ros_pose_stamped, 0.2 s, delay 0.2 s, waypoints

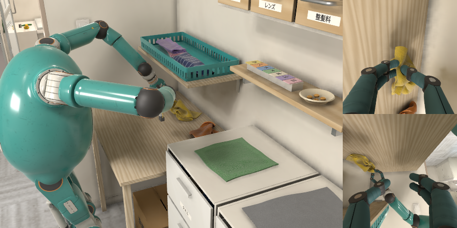R 398 -44 203, 0 82 -58, -100 0 1, 40, tips 0 -29 145, 12 28 147, -12 28 147. L 610 279 74, 54 0 -84, 84 -7 54, 3, tips 0 10 143, 12 -9 145, -12 -11 146. Base. Camera -68 -1414 868, 34 83 -43, 92 -39 -3
right_pose: {position: {x: 0.3985, y: -0.0443, z: 0.2031}, orientation: {x: -0.626, y: 0.630, z: 0.326, w: 0.324}}
right_gripper: {position: 0.0402}
right_thumb: {thumb_x: 0.0000, thumb_y: -0.0291, thumb_z: 0.1453}
right_index: {index_x: 0.0115, index_y: 0.0282, index_z: 0.1468}
right_middle: {middle_x: -0.0115, middle_y: 0.0283, middle_z: 0.1470}
left_pose: {position: {x: 0.6097, y: 0.2788, z: 0.0744}, orientation: {x: 0.701, y: 0.656, z: 0.206, w: 0.191}}
left_gripper: {position: 0.0028}
left_thumb: {thumb_x: 0.0000, thumb_y: 0.0097, thumb_z: 0.1433}
left_index: {index_x: 0.0115, index_y: -0.0094, index_z: 0.1453}
left_middle: {middle_x: -0.0115, middle_y: -0.0110, middle_z: 0.1459}
base: {forward: 0.0000, left: 0.0000, turn_left: 0.000}

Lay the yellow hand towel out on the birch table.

right_pose: {position: {x: 0.3982, y: -0.0441, z: 0.2029}, orientation: {x: -0.627, y: 0.630, z: 0.324, w: 0.324}}
right_gripper: {position: 0.0407}
right_thumb: {thumb_x: 0.0000, thumb_y: -0.0295, thumb_z: 0.1457}
right_index: {index_x: 0.0115, index_y: 0.0283, index_z: 0.1468}
right_middle: {middle_x: -0.0115, middle_y: 0.0290, middle_z: 0.1471}
left_pose: {position: {x: 0.5593, y: 0.2680, z: 0.1176}, orientation: {x: 0.704, y: 0.670, z: 0.175, w: 0.161}}
left_gripper: {position: 0.0000}
left_thumb: {thumb_x: 0.0000, thumb_y: -0.0003, thumb_z: 0.1390}
left_index: {index_x: 0.0115, index_y: 0.0007, index_z: 0.1413}
left_middle: {middle_x: -0.0115, middle_y: -0.0002, middle_z: 0.1411}
base: {forward: 0.0007, left: 0.0002, turn_left: 0.000}
